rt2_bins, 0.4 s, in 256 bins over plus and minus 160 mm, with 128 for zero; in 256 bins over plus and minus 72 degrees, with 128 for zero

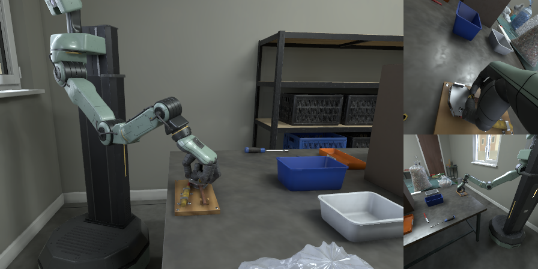R 330 704 30, -4 -9 -99, 5 99 -10, 5, tips 22 39 128, 24 73 131, 8 54 77, -14 52 69. Base. Camera 1058 903 361, -94 -26 -22, -26 96 1

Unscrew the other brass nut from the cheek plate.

0 128 126 128 127 121 67 244 128 128 128 128 128 128 128 128 130 128 128 130 128 128 128
